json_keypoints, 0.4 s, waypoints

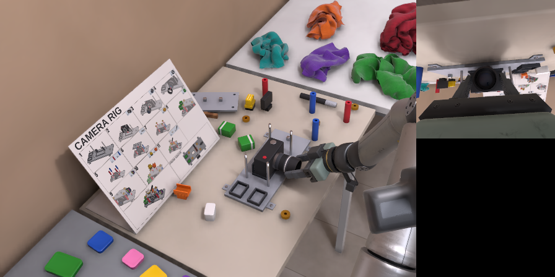R 387 -432 50, 82 1 -58, -1 100 0, 62. Base. Camera -17 444 1063, 46 -57 -68, -83 -55 -10
{"arm": {"points": [289.3, -432.4, 119.4, 387.5, -472.7, 50.0, 387.1, -390.5, 50.3]}, "base": [0.0, 0.0, 0.000]}

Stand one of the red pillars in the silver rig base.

{"arm": {"points": [285.1, -431.9, 121.8, 383.7, -475.2, 53.2, 383.2, -387.7, 53.0]}}
